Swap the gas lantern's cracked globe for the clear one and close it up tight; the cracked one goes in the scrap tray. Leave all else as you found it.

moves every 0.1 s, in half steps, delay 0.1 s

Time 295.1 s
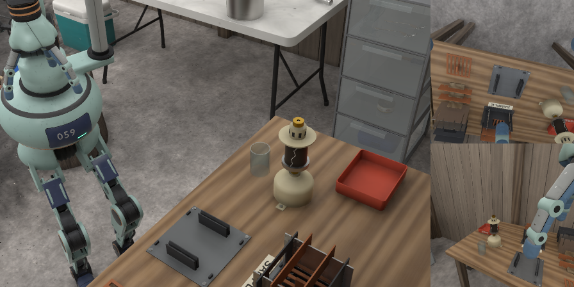C539 R402640481500600500580500560142t500418647i571541647m429541647e372570563

hold
B503502500
B510506500
B520512500
B530518500
B538524500
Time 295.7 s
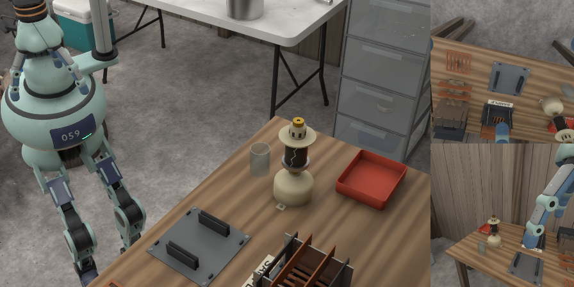C539 R410639478500600500580500560142t500418647i571541647m429541647e380570559

B544528501
B550531501
B553533500
B555534500
B554533501
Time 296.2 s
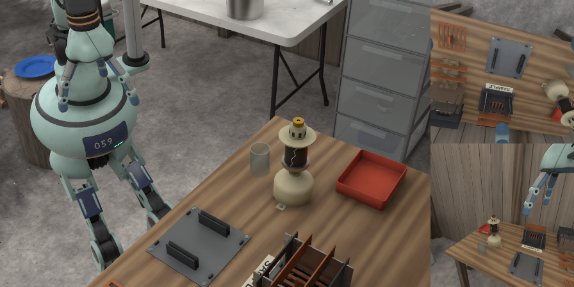C539 R438640467500600500580500560142t500418647i571541647m429541647e404570550

B552532501
B547530500
B542526500
B535522500
B526516500
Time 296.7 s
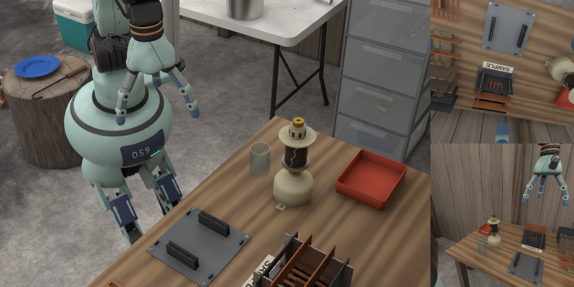C539 R469640454499600500580500560142t500418647i571541647m429541647e438570536

B517510500
hold
hold
hold
hold
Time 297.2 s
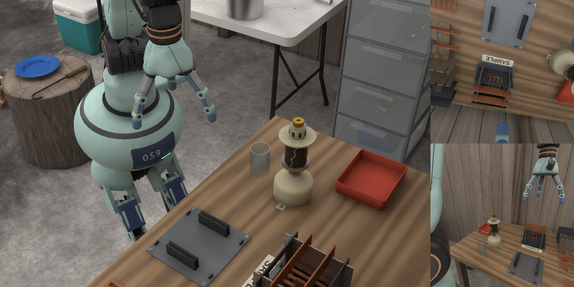C539 R472640453500600500580500560142t500418647i571541647m429541647e442570534

hold
hold
hold
R510506509500518500500t500504500i496498500m504498500
R525512515500540500500t500512500i490494500m510494500
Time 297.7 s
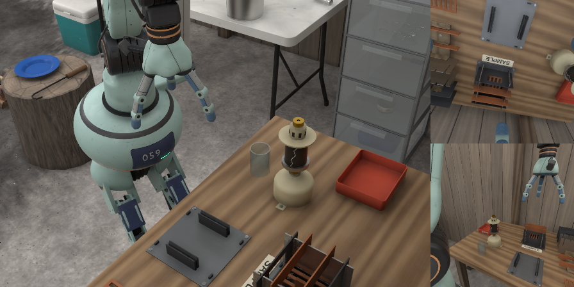C539 R474640453500600500583500556142t500419647i570540647m430540647e442570535

R537518525500560500500i490494500m510494500
R546522529501572498500t500510499i491495499m509495499
R549522532501578498500t500507500i491495500m509495500
R547522532500578500500t500505500i490495500m510495500
R547524532500578500500t500505500i490494500m510494500
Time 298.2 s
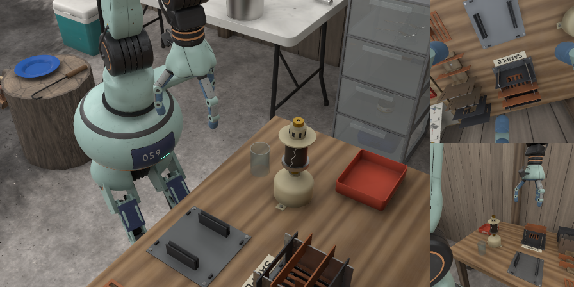C539 R486646461500600500600500493111t500435647i554531647m446531647e443569536

R549524532501580498500t500506500i490494500m510494500
R547522532501580498500t500508500i490494500m510494500
R547524532502580499500t500508500i490494500m510494500
R548524530501578498500t500508500i490494500m510494500
R548522530500578500500t500508500i495497500m505497500
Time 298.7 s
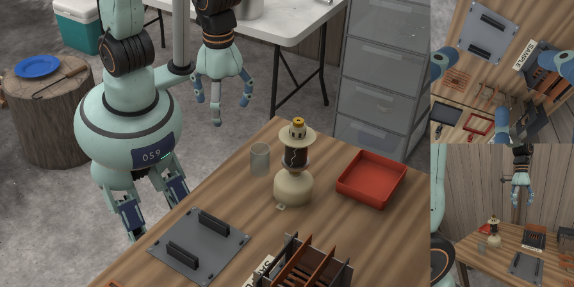C539 R499652470500600500568500427081t500445647i539523647m461523647e444570536

R547522532500578500500t500509500i496497500m504497500
R547524532501578498500t500511500i496498500m504498500
R549524532501580498500t500501500i498499500m502499500
R549522532501580498500t500510498i485491496m515491496
R547522532501580498500t500505500i499499500m501499500
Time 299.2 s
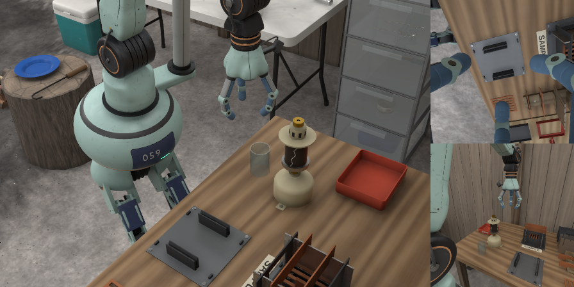C539 R512659479500600500501500400064t500456646i533519646m467519646e449571534

R548524530501580498500t500515497i485491495m515491495
R548524530500578500500t500501501i506504502m494504502
R549524532500580500500i506504501m494504501
R547522532501578498500
R547522532501580498500
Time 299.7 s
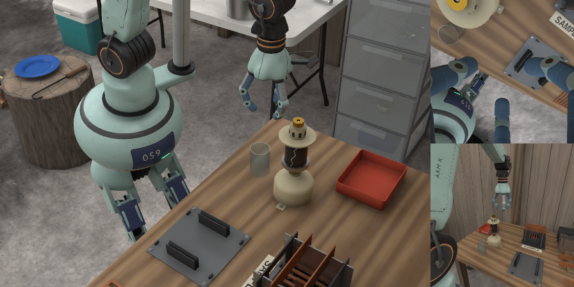C539 R526665488500600499433499426059t500462647i532519646m468519646e455573531

R548524530501580498500t500499500
R550524530501578498500
R549522532500578500500
R545522531500576500500
R539520525501566498500
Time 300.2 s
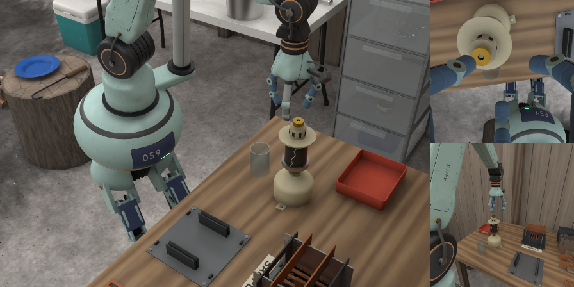C539 R538671496499600500401499484062t500461647i534520646m466520646e463576530

R530514519501550498500
R516506511500528500500
R505502504
hold
hold
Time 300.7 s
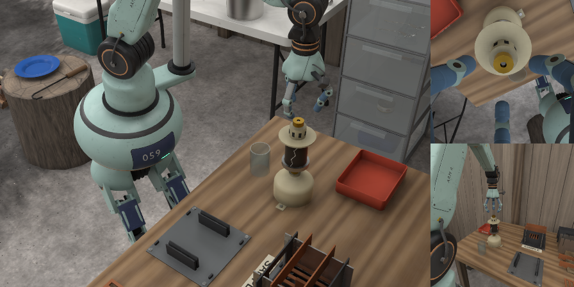C539 R543674499500600500401500515062t500461647i534520646m466520646e468578529

R498508499t500505500i496498500m504498500
R498516499
R500524500t500505500i496498500m504498500
R498530499t500505500i496498500m504498500
R498534499t500505500i496498500m504498500
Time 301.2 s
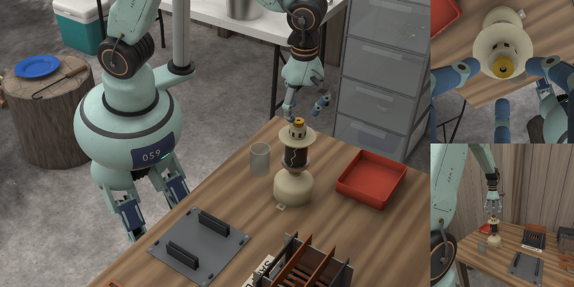C539 R543679499500600500401500515052t500467647i530517646m470517646e469579529

R498534499t500505500i496498500m504498500
R499528502t500505500i496498500m504498500
R499520502t500505500i496497500m504498500
Rt500505500i496497500m504498500
R498502499t500505500i496497500m504497500
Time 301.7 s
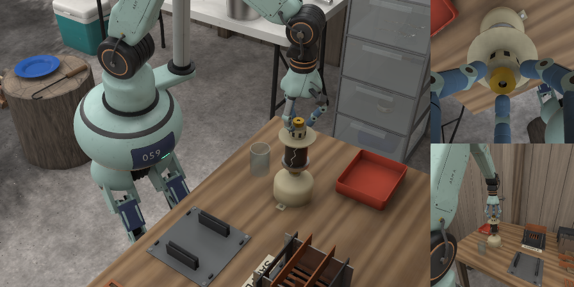C539 R543685499500600500401500515038t500475647i524514646m476514646e471580528

Rt500505500i496498500m504497500
Rt500505500i496498500m504497500
Rt500505500i496498500m504498500
Rt500500499i496498500m504498500
R500500500t500499499i496498500m504498500
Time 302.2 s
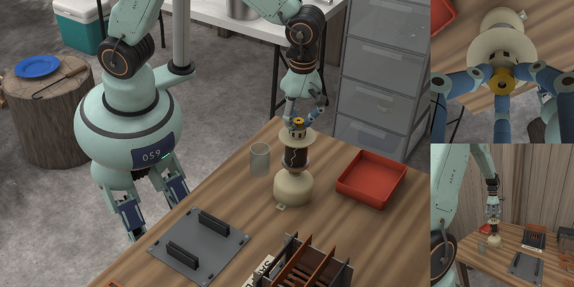C539 R542685499500600500401500515027t500479647i519511647m481511647e471580528

Rt500503499i499499499m501499499
Rt500511497i490494495m510494495
Rt500518493i481489489m518489489
Rt500521490i476486485m524486485
R498500499500498500500
R498500499500484500500
R500498500500464500500
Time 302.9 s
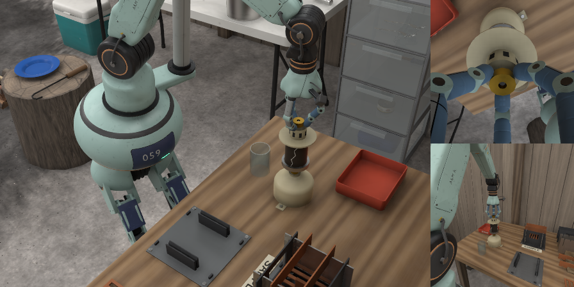C539 R543685499500600500401500512025t500481647i519511647m482511647e471580528

R500498500500434500500
R499498502500408500500
R499498502500398500500
R498498501500394500500
R498498501500396500500
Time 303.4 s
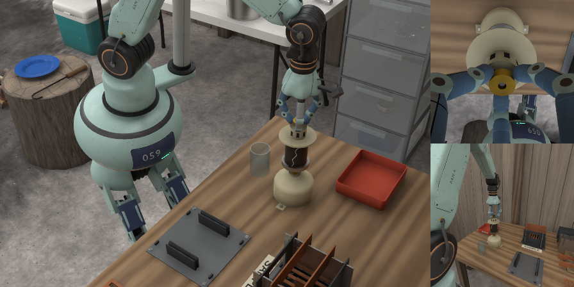C539 R543685499500600500419500442025t500481647i517512647m480510647e471580528

R498498501500396500500
R498498501500394500500
R498500501500396500500
R498500499500396500500
R498498499500394500500
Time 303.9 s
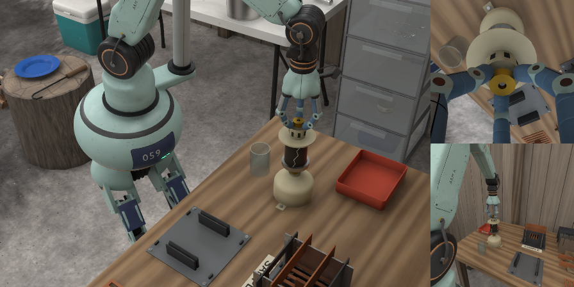C539 R543685499500600499504499400025t500481647i517512647m481510647e471580528

R498500499500396500500
R498500499500394500500
R498500499500396500500
R498498499500396500500
R499500498500394500500
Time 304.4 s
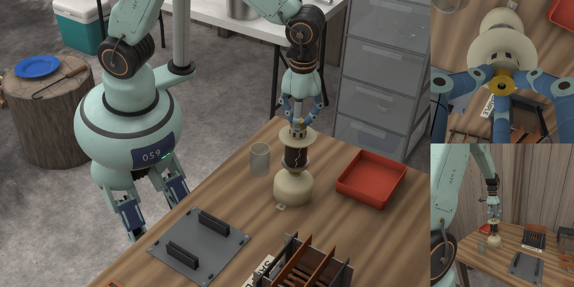C539 R543685500500600500585500448023t500481647i509516644m480510647e471580528

R499500498500394500500t500520489i489480489
R500498500500396500500i490478489m523488486
R499498502501394498500i491476489
R499498502501396498500i494476491
R497498503500394500500
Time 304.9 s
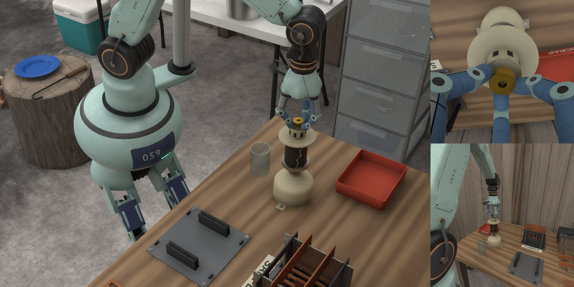C539 R543685499500600500591500542021t500481647i503517642m484509646e471580528

R495498505500394500500t500521489i499476493m520489487
R495498503502394501500i496481492m521488486
R493498502502394501500
R489496503502394501500t500520490i499482494m516493490
R489496503502396501500i503483497
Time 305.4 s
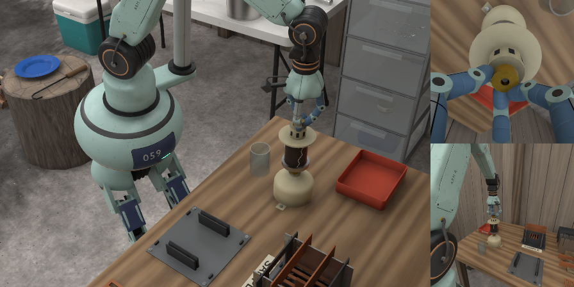C539 R544685499500600499515501599015t500482646i493514636m488503643e472580528

R491498504502394501500t500520490i511488505m519498490
R489498503502394501500t500519491i506486502m519497490
R485498502500400500500
R485496502500422500500t500515493i508489503m515502494
R485494502502448501500t500511495i514493507m510507499
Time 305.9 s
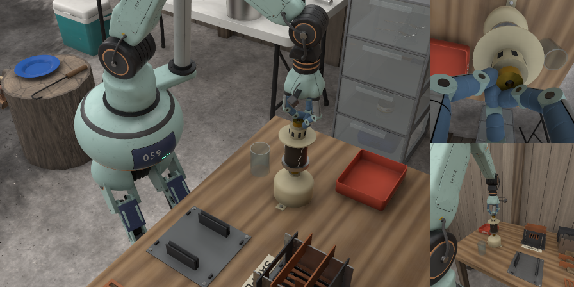C539 R545685499501600499428501570010t500487645i488507633m490493639e472580528

R484494500502474501500t500508497i517496509m505510502
Rt500508498m505511503
R482496497499498502500t500507499i517498510m504512504
Ri518499510m503512504
Rt500506498i518499510
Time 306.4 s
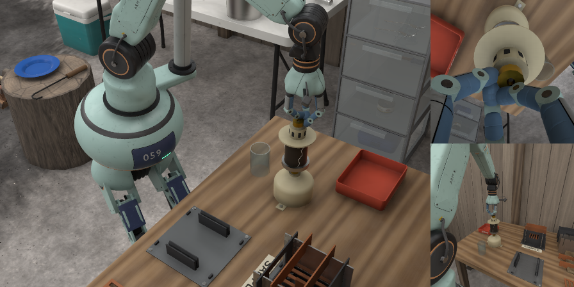C539 R545684500501600500417501556008t500488647i489505635m490492641e471580528

Ri518502510m501511504
Rt500497499i523505511m495514505
Rt500483500i535512512m484520506
Rt500476499i542516511m476525505
Rt500476500i545519512m479523503
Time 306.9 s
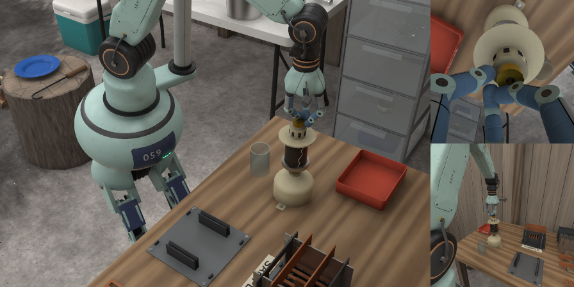C539 R545685501500600500417500556024t500474647i492503633m477507647e471580528

Ri555524512m488514500
Ri563527511
Ri570530509
Ri571530509
Rt500500499i572529508
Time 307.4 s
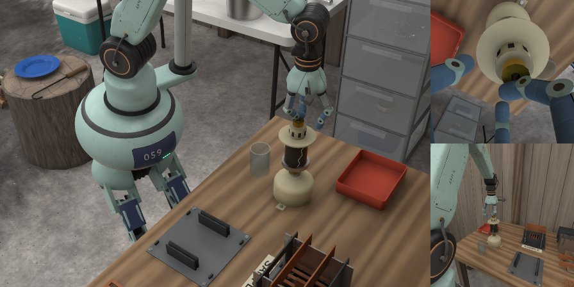C539 R546685502501600500417501556042t500459647i499506633m465521647e472580528

Ri574529508
Ri576530508
Ri576532507
Ri577531506
Ri577530506
hold
Ri577529506
hold
Ri578528505
Ri578527505
hold
Ri579526505
Ri579526505
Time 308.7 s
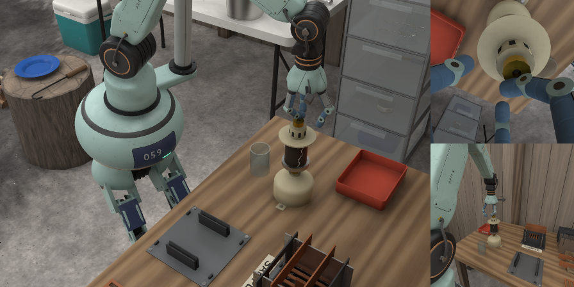C539 R546684503501600500417501556041t500459646i501505635m465521647e472580528

Ri579525505
Ri580525505
Ri580524505
Ri580524504
Ri580523504
Ri581523504
Ri581522504
hold
Ri582521503
hold
Ri582521503
Ri582520503
hold
hold
Ri582520503
hold
Ri583519503
hold
hold
Ri583519502
Ri583518502
hold
hold
hold
Ri584518502
hold
Ri584517502
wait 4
Ri584516501
Ri585516501
hold
hold
R471498469497520503500t500504501i545512513m505497500
R469498469497542503500t500504500i531513512
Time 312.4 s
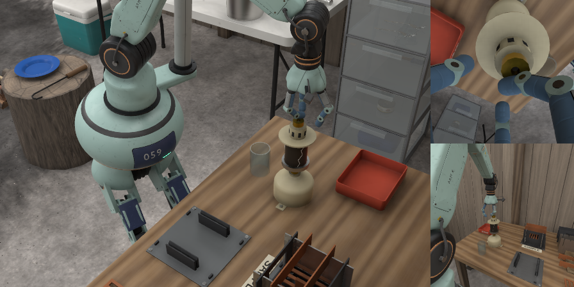C539 R546684503501600500418500557041t500459646i502503635m465521647e472580528

R468498466498568501500t500505500i529514512
R469494471499590502500t500501500i531513514
R468492479499602502500t500504500i534510515m502498500
R468494481499604502500i548512516
R467496483499604502500i552509517
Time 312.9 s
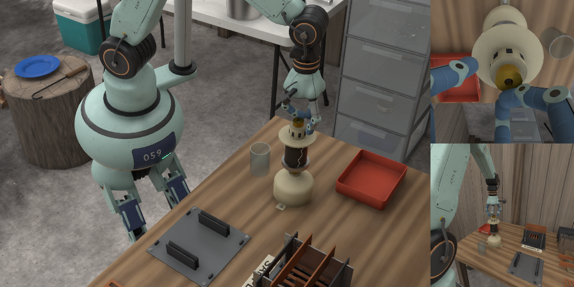C539 R544685499500600499479501598041t500465647i490512632m470517647e471580527

R469496485500606500500i564510515
R470500488500606500500i568507511
R485508488500606500500i540502502
R497504495499604502500i493496499
R500500500500604500500i476493500
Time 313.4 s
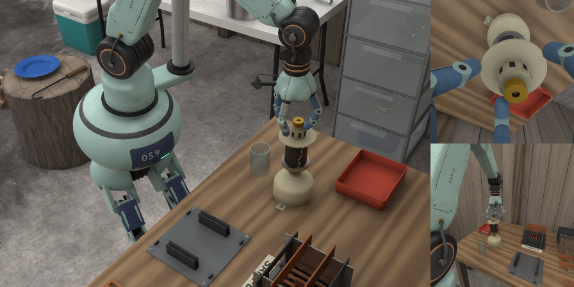C539 R539685495499600500571501570069t500467647i556525647m471516647e469579527

R500498500498604499500i475493500
R500498500498604499500i486496499
R502500501500604500500
R500500500500606500500i496499499
R501500498498606499500i494501499
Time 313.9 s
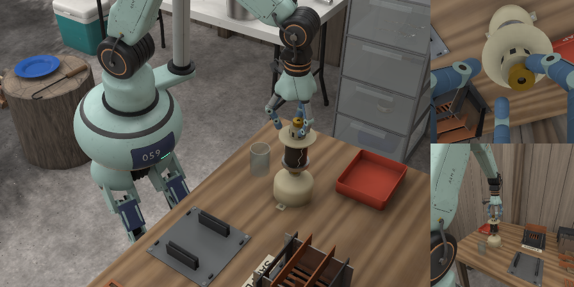C539 R539684496499600500598501480053t500467647i534515647m471516647e469579527

R501500496498606499500i492501499
R499500496501604498500i490500499
R499502498501604498500i492499499
R500500500498604499500i497500500
R502500501498604499500i501500500
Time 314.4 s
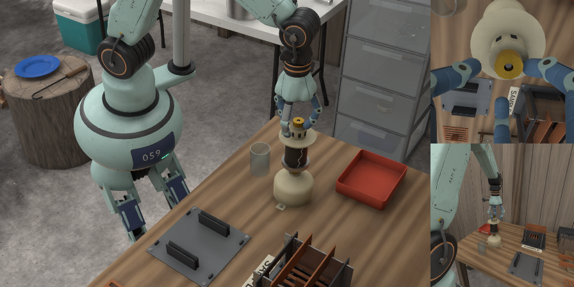C539 R539685495499600500545500411049t500467647i527516646m471516647e469579527

R500500500500606500500i503500500
R500500500500604500500
R500500500498606499500
R500500500498606499500
R503500497499604498500t500504499
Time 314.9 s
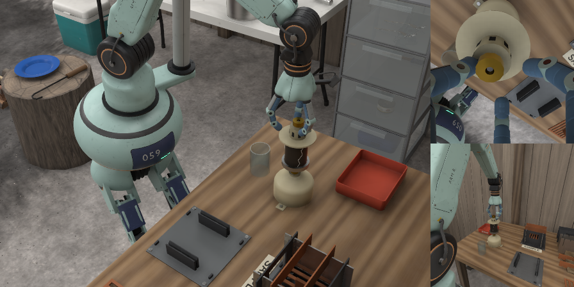C539 R538685496499600499442499419053t500463647i528516646m471516647e469579527

R504500495498606499500t500506499
R499500496500604500500t500507499
R499500498500596500500t500507499
R498500499498576499500
R500500500498550499500t500501499
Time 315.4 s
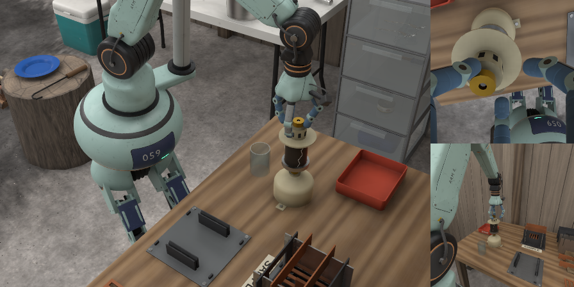C539 R539685495499600500400499499049t500469646i528516646m471516647e469579527

R500500500500526500500t500498500
Rt500497500
hold
hold
R508500508501500498500i499500500m502500499
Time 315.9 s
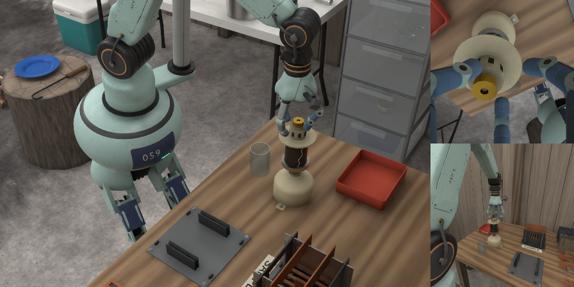C539 R539685495499600499401499516050t500467646i528516646m471516647e469579527

R514500516t500505499i493496498m508496498
R516502519t500502500i499499500m502499500
R516502517t500506498i492495497m509495497
Rt500499501i502501501m498501501
R503500503
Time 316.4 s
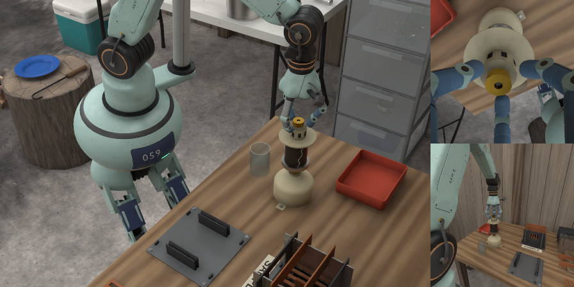C539 R542685499500600500401500516041t500470646i525514645m476514646e471580528

hold
hold
R498500499t500506500i495497500m505497500
R499502498502500499500t500512500i490494500m510494500
Rt500512500i490494500m511494500
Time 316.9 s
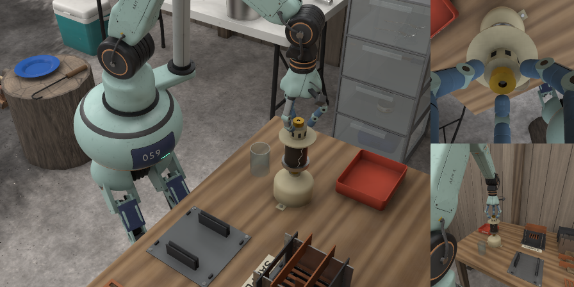C539 R542685499500600500401500516035t500475647i522513647m478513647e471580528

Rt500503500i498499500m502499500
Rt500506497i492495496m508495496
Rt500513493i483490490m517490490
R500500500500498500500t500519490i476486485m524486485
R500500500500494500500
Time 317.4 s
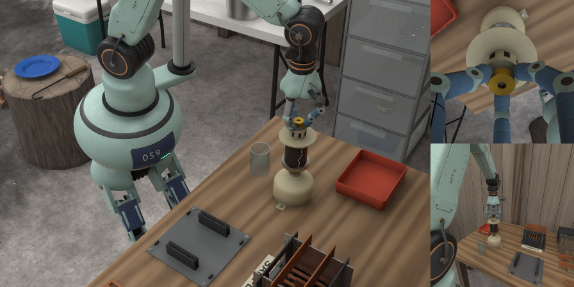C539 R542685499500600501401500515026t500480646i519511646m482510646e471580528

R500500500500482500500
R500500500500466500500
R500500500500450500500
R499500502500438500500
R499500502499432498500
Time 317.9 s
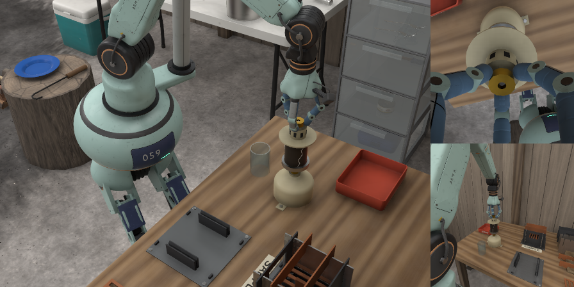C539 R542685499500600501402500478026t500480646i519511646m482510646e471580528

R500500500501434498500
R500500500500444500500
R499500502500458500500
R499500502501476498500
hold
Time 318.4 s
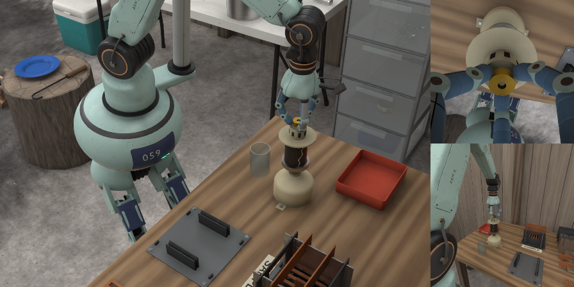C539 R542685499500600501422501438026t500480646i519511646m482510646e471580528

hold
R499500502500484500500
R499498502500464500500
R499498502501436498500
R499498502501410498500
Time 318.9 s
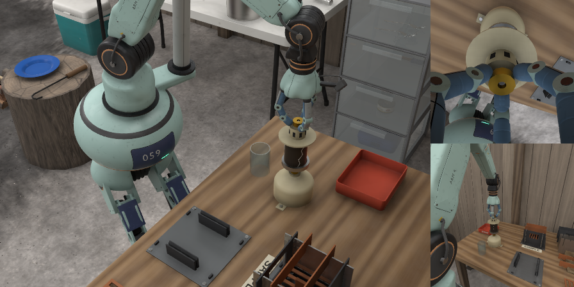C539 R542685499500600500436500423026t500480646i519511646m482510647e471580528

R499498502501398498500
R499500502500396500500
R499500502501396498500
R499500502501396498500
R498500501501396498500
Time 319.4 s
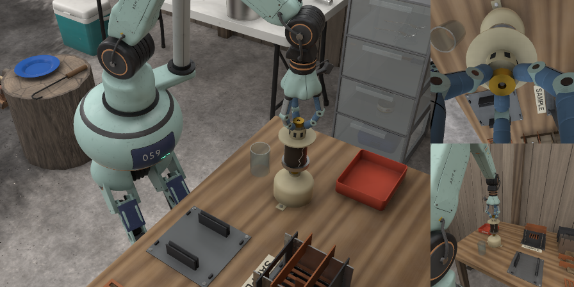C539 R543685499500600500535500406026t500480646i518511646m482510647e471580528

R498500501500396500500
R498500499500396500500
R498500499500396500500
R498500501500396500500
R500500500500398500500
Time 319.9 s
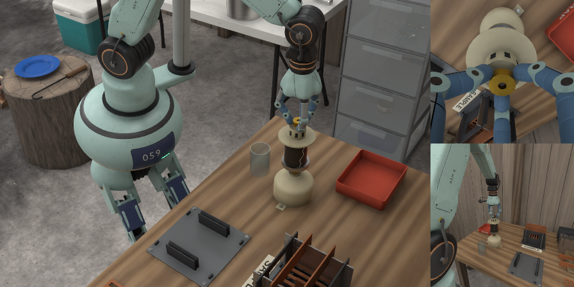C539 R542685499500600500597500477026t500480646i518512646m481510647e471580528

R500500500500396500500
R498500499500396500500
R500500500500396500500
R500500500500396500500
R500500500500398500500
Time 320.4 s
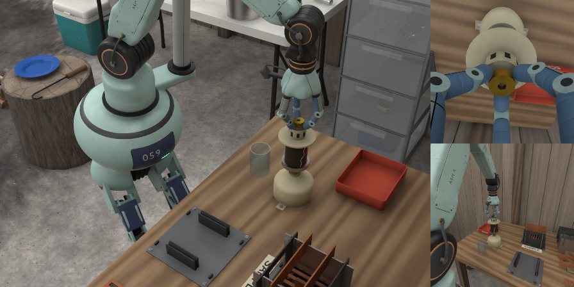C539 R542685499500600500573500568025t500480646i518512646m481510647e471580528

R500500500500396500500
R500500500500396500500
R500500500500396500500
R500500500500396500500
R500500500500396500500
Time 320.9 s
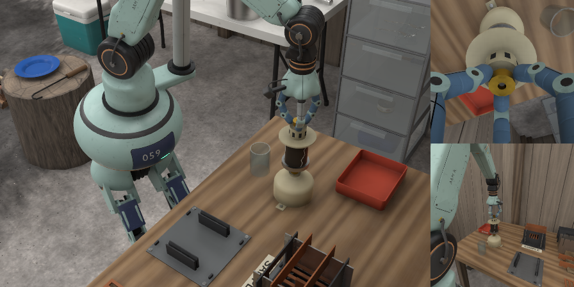C539 R542685499500600500484500599025t500480646i518511646m481510647e471580528

R500500500501396498500
R499498502501400498500
R499496502498424499500
R499494502498450499500
R500494500500476500500
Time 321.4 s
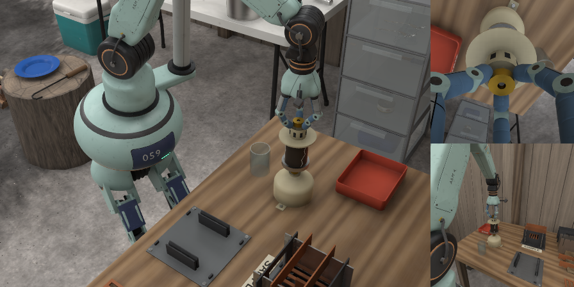C539 R542685499500600500419500559025t500480646i518511646m481510647e471580528

hold
hold
Rt500518491
R499494502500504500500t500513494i483489490m519491489
R499494502500518500500t500502498i495496497m506498496
R500494500500536500500t500495500i504501500m497503499
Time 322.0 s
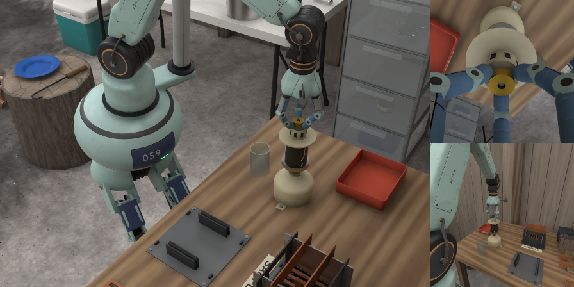C539 R542685499500600500419500559025t500480646i518511646m481510647e471580528

R500494500500564500500t500493501i505503500m495503500
R500498500500588500500t500492501i507504501m493504501
R500500500500598500500t500497501i504502501m496502501
R500502500500602500500
R500502500502604501500
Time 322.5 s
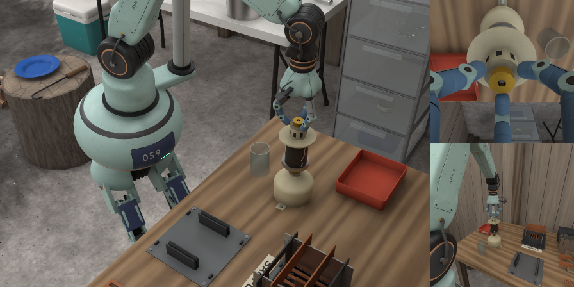C539 R543684499501600500479500598038t500473647i523514647m477514646e470580528

R500500500502602501500i499500500
R500500500499602502500
R500500500499602502500m501500500
R500500500502602501500
R498500499502600501500
